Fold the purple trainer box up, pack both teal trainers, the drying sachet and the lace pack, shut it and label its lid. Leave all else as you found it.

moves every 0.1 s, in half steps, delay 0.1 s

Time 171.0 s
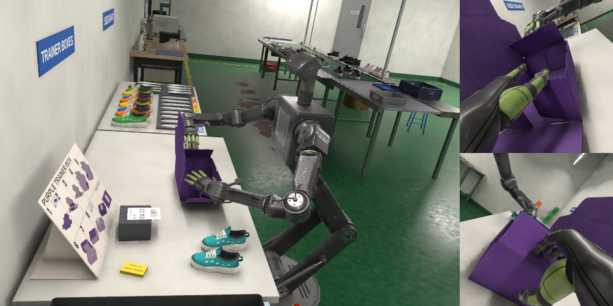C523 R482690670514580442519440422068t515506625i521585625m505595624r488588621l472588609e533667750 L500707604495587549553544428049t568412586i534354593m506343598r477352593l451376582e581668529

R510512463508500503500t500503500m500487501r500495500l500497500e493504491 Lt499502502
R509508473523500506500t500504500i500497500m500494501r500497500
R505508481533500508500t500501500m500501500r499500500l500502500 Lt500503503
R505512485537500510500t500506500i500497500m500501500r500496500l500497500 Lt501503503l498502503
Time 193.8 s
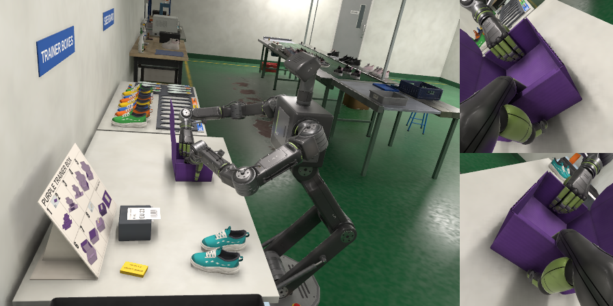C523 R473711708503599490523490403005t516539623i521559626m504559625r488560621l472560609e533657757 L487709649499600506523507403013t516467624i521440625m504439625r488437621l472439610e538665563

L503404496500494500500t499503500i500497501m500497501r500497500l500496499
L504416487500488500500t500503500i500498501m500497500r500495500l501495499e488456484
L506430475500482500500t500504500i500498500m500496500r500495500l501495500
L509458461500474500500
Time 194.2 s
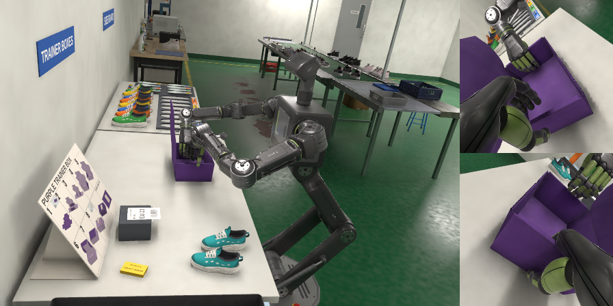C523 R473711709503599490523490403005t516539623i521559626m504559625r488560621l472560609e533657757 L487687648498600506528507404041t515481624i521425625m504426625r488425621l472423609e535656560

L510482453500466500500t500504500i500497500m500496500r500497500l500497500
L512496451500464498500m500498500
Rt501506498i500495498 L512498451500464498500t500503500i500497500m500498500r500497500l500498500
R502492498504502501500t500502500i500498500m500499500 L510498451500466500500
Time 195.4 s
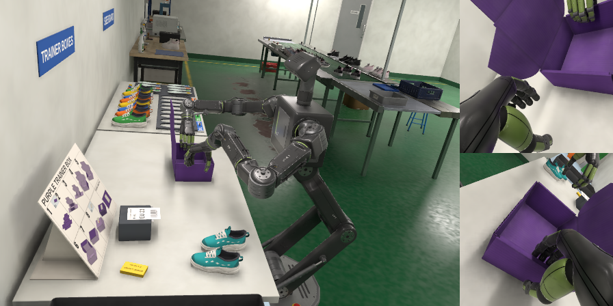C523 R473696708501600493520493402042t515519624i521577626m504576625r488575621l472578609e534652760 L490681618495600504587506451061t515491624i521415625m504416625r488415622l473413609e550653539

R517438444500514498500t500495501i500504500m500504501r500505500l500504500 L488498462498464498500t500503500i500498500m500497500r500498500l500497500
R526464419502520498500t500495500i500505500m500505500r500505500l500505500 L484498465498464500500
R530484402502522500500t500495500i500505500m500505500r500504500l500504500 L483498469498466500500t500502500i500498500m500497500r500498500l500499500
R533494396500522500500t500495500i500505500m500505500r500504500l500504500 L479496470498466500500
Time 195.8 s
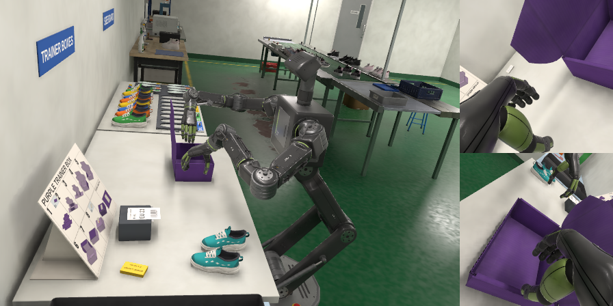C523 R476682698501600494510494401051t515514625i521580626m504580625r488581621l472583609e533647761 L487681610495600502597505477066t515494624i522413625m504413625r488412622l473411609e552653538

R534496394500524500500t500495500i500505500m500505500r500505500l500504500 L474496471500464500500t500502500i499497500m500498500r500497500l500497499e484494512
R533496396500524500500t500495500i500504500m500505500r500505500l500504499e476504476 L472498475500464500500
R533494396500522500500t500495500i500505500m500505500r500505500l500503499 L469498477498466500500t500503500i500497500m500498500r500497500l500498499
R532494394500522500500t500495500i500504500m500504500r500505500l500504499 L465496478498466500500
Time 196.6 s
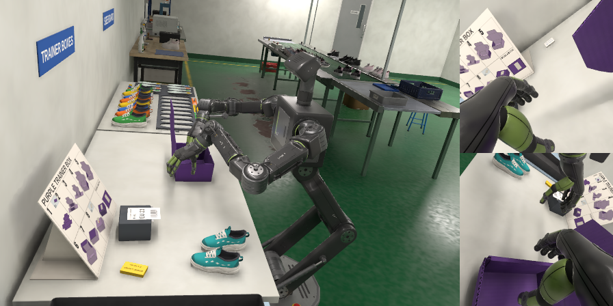C523 R489681652500600496476496403076t515501625i521592626m504592625r488593622l472594608e521651746 L473681599496600500595504530076t514499624i521407625m504407625r488407622l473406608e543653546

R532494404500522500500 L458496483500464500500t501502500i500497500m500498500r500497500l499498499
R522496441500514500500 L456498483500466500500i500498500
R510498479 L456496485498466500500t500502500i500498500m500498500r500497500l499496498
L458494487498464500500
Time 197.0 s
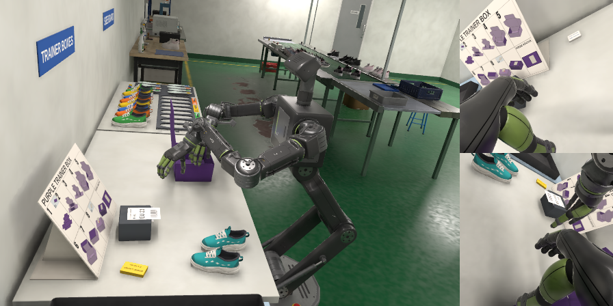C523 R495680633499600497461497408085t515497625i521597626m504597625r488597622l473595607e513653730 L463681595497600499584503554082t515501624i521405625m504405625r488404622l473406608e537652554

R501498504 L461496490498466500500r500499500
L477498492498480502500e484488526
L494498497500494502500e495492505
hold
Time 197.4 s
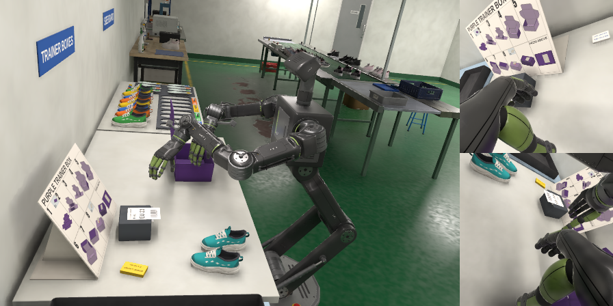C523 R495680633499600496461496408085t515497625i521597626m504597625r488597622l473595607e513653730 L455680593498600497570503571084t515503624i521404625m504404625r488402622l473406607e531649562

hold
hold
hold
hold
R502498502 L506496499
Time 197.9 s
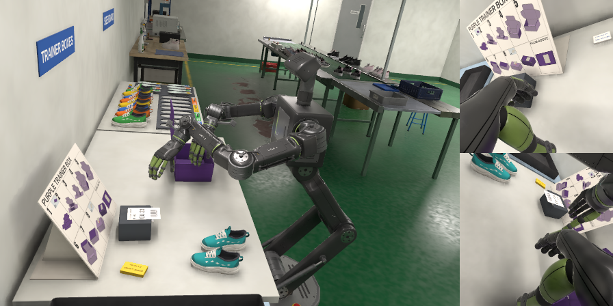C523 R495680633499600497461496408085t515497625i521597626m504597625r488597622l473595607e513653730 L455680593498600498570503572084t515503624i521404625m504404625r488402622l473406607e531649562

L509494497
hold
hold
hold
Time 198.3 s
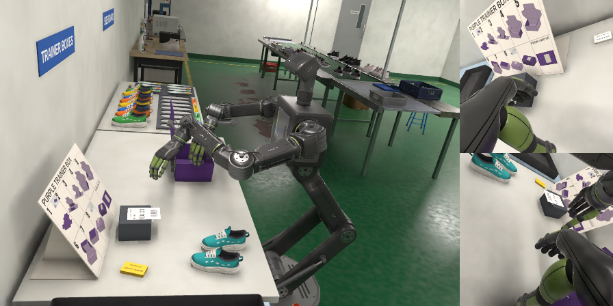C523 R495680634499600496461496408085t515497625i521597626m504597625r488597622l473595607e513653731 L456680592498600498570503572084t515503624i521404625m504404625r488402622l473406607e532649561

B500500502
B500503510
L502498500 B501507523
B502510537
B502513550
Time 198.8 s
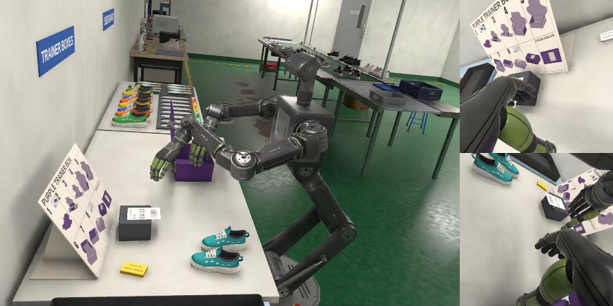C523 R495680629499600496464496407085t515497625i521597626m504597625r488597622l473595607e511653726 L458680587498600497567504574084t515503624i521404625m504404625r488402622l473406607e535649558

B502516559
B502519567
B502520572
B501520573
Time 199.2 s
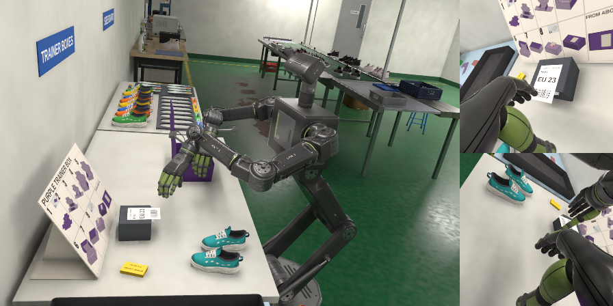C523 R501680604500600496481496402085t515497625i521597626m504597625r488597622l473595607e499653703 L471680556498600497554503584084t515503624i521404625m504404625r488402622l473406607e552649540

B501520573
B502519570
B502517563
B502515554
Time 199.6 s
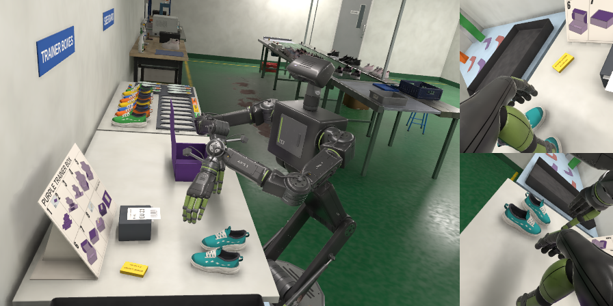C523 R513680578501600497500497400085t515497625i521597626m504597625r488597622l473595607e491653670 L493680525499600497536503593084t515503624i521404625m504404625r488402622l473406607e579649524

B501512544
B501508531
B501504517
hold
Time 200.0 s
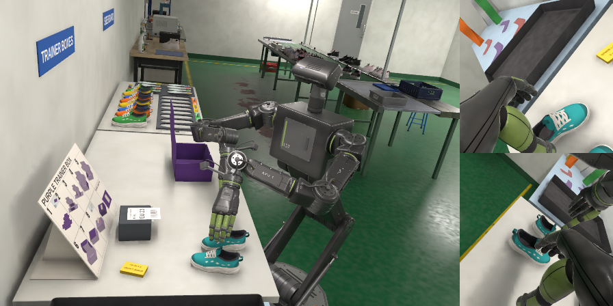C523 R527680557501600497516497401085t515497625i521597626m504597625r488597622l473595607e490653650 L516680502499600497521503598084t515503624i521404625m504404625r488402622l473406607e596649516

R497498503500500500500
R500498503
hold
hold
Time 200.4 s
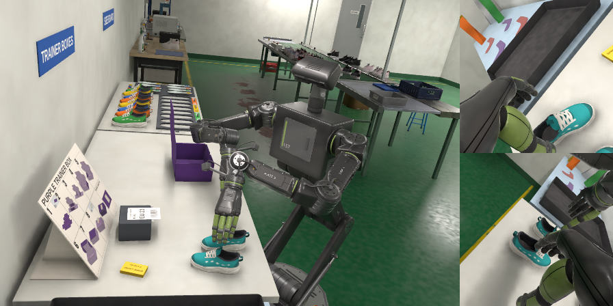C523 R527680557501600497517497402085t515497625i521597626m504597625r488597622l473595607e490653648 L517680502499600497520503598084t515503624i521404625m504404625r488402622l473406607e597649516

hold
hold
hold
L510526492503500500500
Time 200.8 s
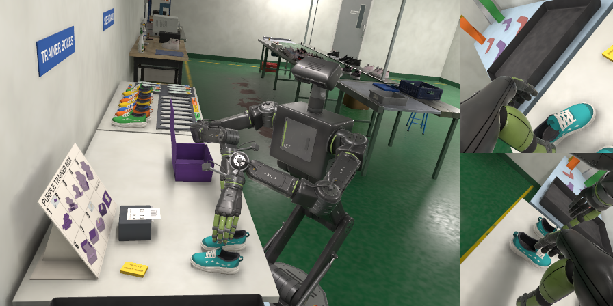C523 R527680557501600497517497402085t515497625i521597626m504597625r488597622l473595607e490653648 L517680501499600497520503598084t515503624i521404625m504404625r488402622l473406607e597649516

L518552486503498500500
L516542488
hold
hold
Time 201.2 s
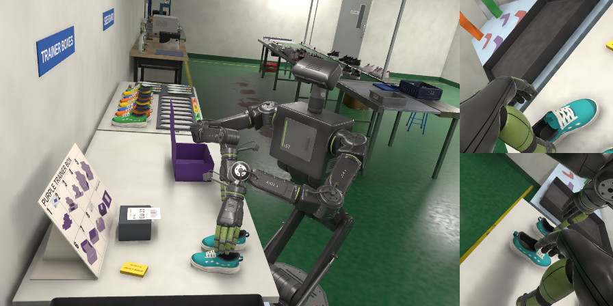C523 R527680557501600497517497402085t515497625i521597626m504597625r488597622l473595607e490653648 L519688499500600498519502598084t515503624i521404625m504404625r488402622l473406607e600653516

hold
hold
L494508503500486500500
L487522505500472500500
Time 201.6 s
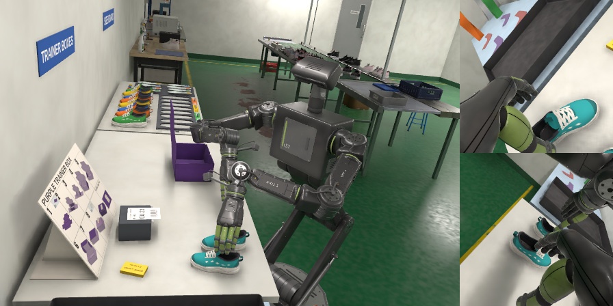C523 R527680557501600497517497402085t515497625i521597626m504597625r488597622l473595607e490653648 L519688499500600498518502598084t515503624i521404625m504404625r488402622l473406607e600653516

L485534508500470500500
L487540505500476500500
L494546503500486500500
L500552503
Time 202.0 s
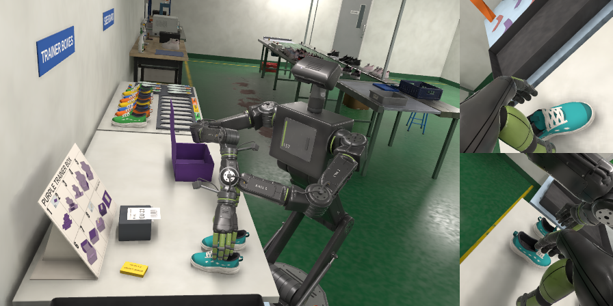C523 R527680557501600497517497402085t515497625i521597626m504597625r488597622l473595607e490653648 L516696500500600499498501600084t515503624i521404625m504404625r488402622l473406607e593655521

L503554503
L503550500e502516507
L501530501
L501508501
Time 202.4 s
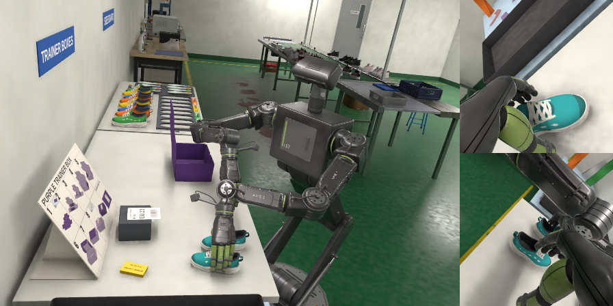C523 R527680557501600497517497402085t515497625i521597626m504597625r488597622l473595607e490653648 L516707500500600498497502600084t515503624i521404625m504404625r488402622l473406607e593660524

hold
Lt500494500i500506500m500506500r500505500l500506502
Lt500488500i500513500m500512500r500511500l500513502
Lt500488500i500512500m500512500r500511500l500513501
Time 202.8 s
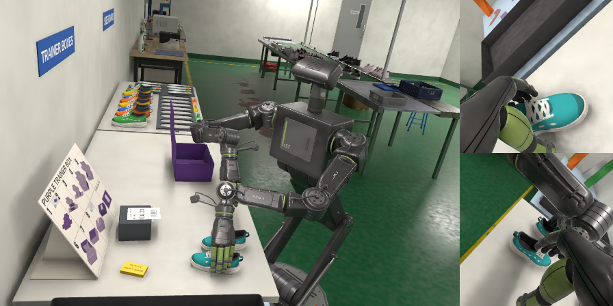C523 R527680557501600497517497402085t515497625i521597626m504597625r488597622l473595607e490653648 L516707500500600498498502600077t515499624i521408625m504407625r488406622l473411609e593660524

Lt500488500i500512500m500512500r500511500
Lt500489500i500512500m500512500r500512500l499509499
Lt500490500i500512500m500512500r500512500l500504500
Lt500499500i501500500m500505500r500511500l500500499
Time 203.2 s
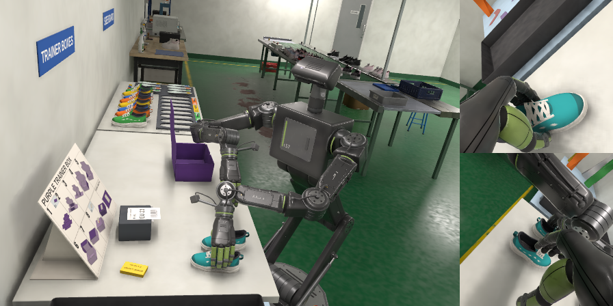C523 R527680557501600497517497402085t515497625i521597626m504597625r488597622l473595607e490653648 L516707500500600498498502600049t515486624i521422625m504422625r488419622l473423609e593660524

Lt500497500i500501500m500499500r500505500l501500500
Lt500487498i500505499m501500499r500501499l500501500
Lt501478496i499511498m501504498r500503499
Lt501478496i499511498r500504499
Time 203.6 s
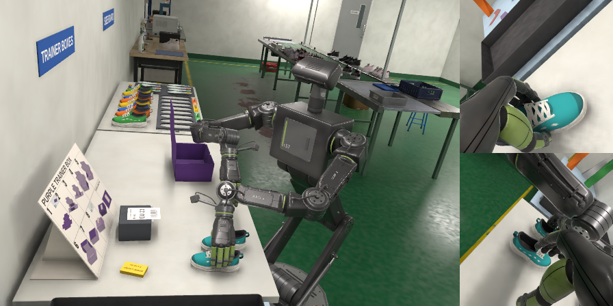C523 R527680557501600497517497402085t515497625i521597626m504597625r488597622l473595607e490653648 L516707500500600498498502600046t515485624i521424626m504425625r487425622l473425609e593660524

Lt501478496i499514498m500507499l500501500
Li500514497m500507499
Ll500501500
Lt500478496r501504499l500501500
hold
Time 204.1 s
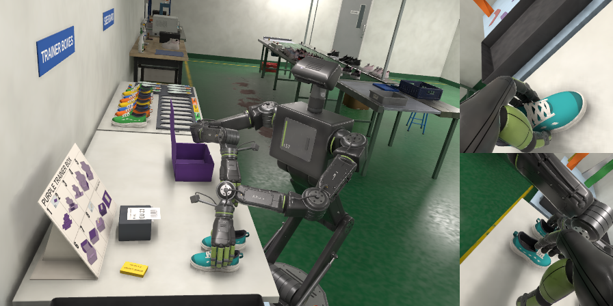C523 R527680557501600497517497402085t515497625i521597626m504597625r488597622l473595607e490653648 L515707500500600498498502600044t516485624i521425625m504426625r487426622l473426609e593660524

hold
L501464501
L501430501
L503414500
L503416500
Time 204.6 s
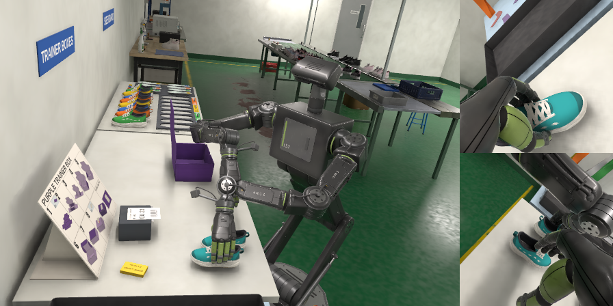C523 R527680557501600497517497402085t515497625i521597626m504597625r488597622l473595607e490653648 L515700500500600498498502600044t516485624i521425625m504426625r488427622l473427609e593658523

L504418498
L508420494e495458487
L531432477e520466475
R503500494 L555450458e545480465
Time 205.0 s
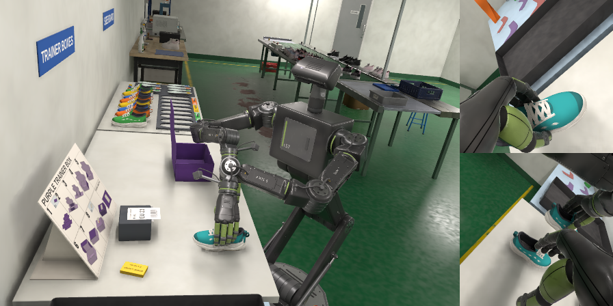C523 R527680557501600497517497402085t515497625i521597626m504597625r488597622l473595607e490653648 L516683499500600498497502600044t516485624i521425625m504426625r488427622l473427609e592650520

R505508467 L574470443e563492460
R507516436500498500500 L582482437e573498461
R506520422 L585490434e578500465
R506520419499498501500 L578490438e574498472
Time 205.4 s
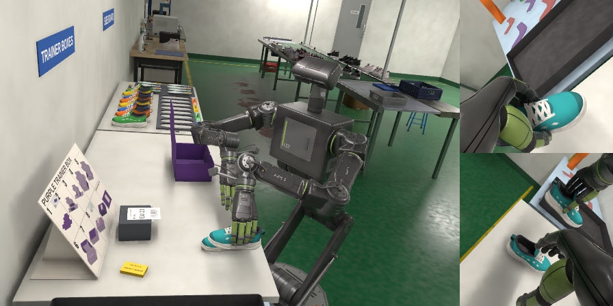C523 R528682550501600497518497402085t515497625i521597626m504597625r488597622l473595607e492654642 L530676488500600498497502600044t516485624i521425625m504426625r488427622l473427609e605647511

R506520422 L548492465
R505518429
R501512457
R499502489499500501500 L499496504
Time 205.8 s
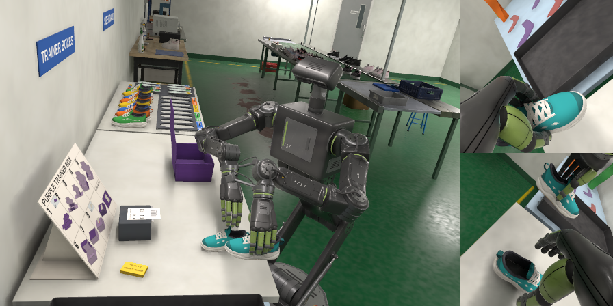C523 R529687532501600497519497402085t515497625i521597626m504597625r488597622l473595607e498655628 L541675479500600499498501600044t516485624i521425625m504426625r488427622l473427609e616647508

hold
hold
R500498503
Lt499477496i500513498l500501500
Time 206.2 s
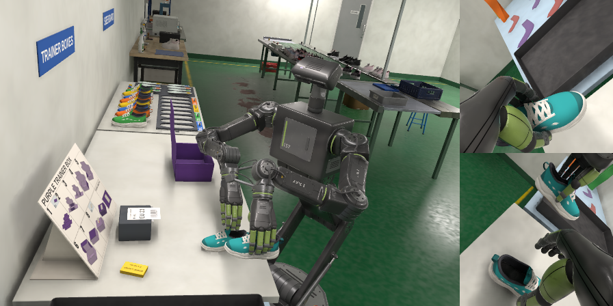C523 R529687531501600497519497402085t515497625i521597626m504597625r488597622l473595607e499655626 L541675479500600499498501600044t516485624i521425625m504426625r488427622l473427609e615647508

R492504503499492499500
R482516505499480499500
R478528507500474500500
R480538507500476500500
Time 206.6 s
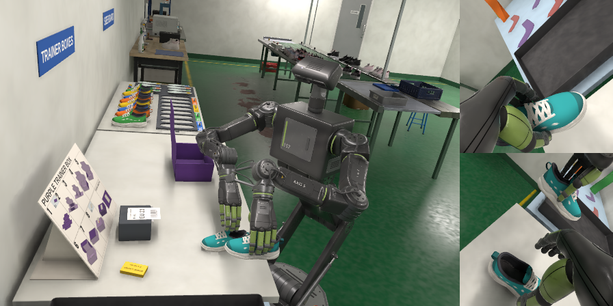C523 R527689531501600497526497403085t515497625i521597626m504597625r488597622l473595607e498655627 L541675479500600499497501600044t516485625i521425626m504426625r488427622l473427609e615647508

R487544505500484500500
R494548503500492500500
R501550501
R503552503
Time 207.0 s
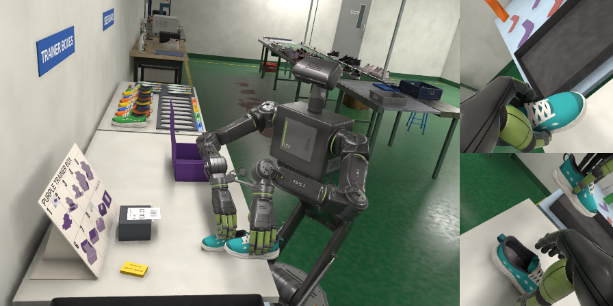C523 R524699531501600497538497408085t515497625i521597626m504597625r488597622l473595607e500659628 L541675479500600499497501600044t515485625i521425626m504426625r488427622l473427609e615647508

R502540504
R499518504
hold
hold
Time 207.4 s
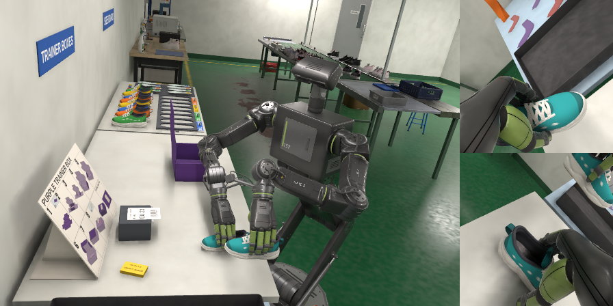C523 R524708531501600497538497408085t515497625i521597626m504597625r488597622l473595607e501663629 L541675479500600499497501600044t515485625i521425626m504426625r488427622l473427609e615647508

Rt500511500i500489500m500488500r500488500l500487502
hold
Rt500510500i500490500m500488500r500488500l500489501
Rt500510500i500503500m500488500r500488500l499489500
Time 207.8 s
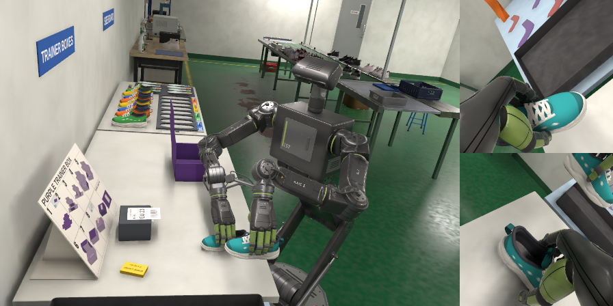C523 R524708531501600497538497408068t515505625i521588626m504587625r488588622l473583609e501663629 L541675479500600499497501600044t515485625i521425626m504426625r488427622l473427609e615647508

Rt500510500m500488500r500488500l499490500
Rt500510500m500501500r500489500l500496500
Rt500510500r500495500l500498500
Rt500505499i500497500m500497499r500505500l500507500
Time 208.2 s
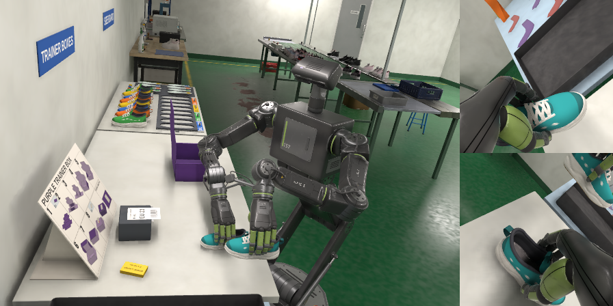C523 R524707531501600497538497408054t515516625i521591626m504579626r488574622l472573609e501663629 L541675479500600499497501600044t515485625i521425626m504426625r488427622l473427609e615647508

Rt500512498i499493500m500491499l500507500
Rt500517496i499489500m500490498
Rr500499500
Rt501520495i500491499m500486497r500497499l500496500
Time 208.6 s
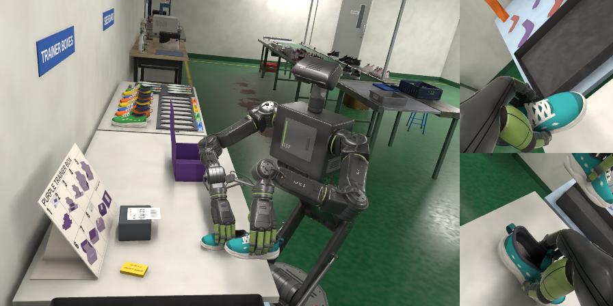C523 R524707531501600497538497408046t516520624i520584626m504578626r488578622l472580609e501663629 L541675479500600499497501600044t515485625i521425626m504426625r488427622l473427609e615647508

Rm500486498
Rr500497500
Rt500520495r500498500
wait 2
R500468503 L519496482
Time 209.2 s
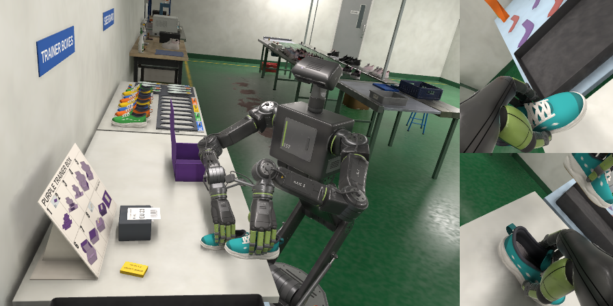C523 R524707531501600497538497408045t516520624i520582625m503577626r488576621l472576609e501663629 L541675479500600499497501600044t515485625i521425626m504426625r488427622l473427609e615647508

R500438503 L539496460
R500424500e485462492 L550498451
R503426500e487462491 L546498455
R501426501e490464491 L527496473
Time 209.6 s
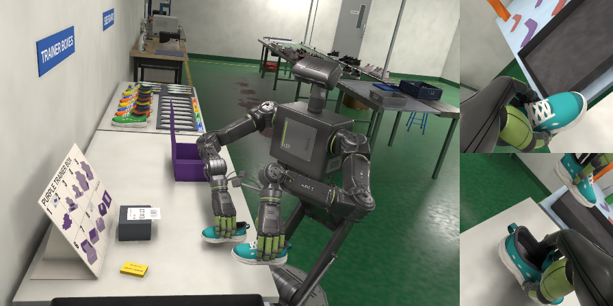C523 R524698531501600497538497408045t517520624i520582625m503577626r488576621l472576609e499659628 L547675472500600499497501600044t515485625i522425626m504426625r488427622l473427609e622647506

R503428506
R512428516 L500496503
R527438530
R548460546 Lr500503500l501501500
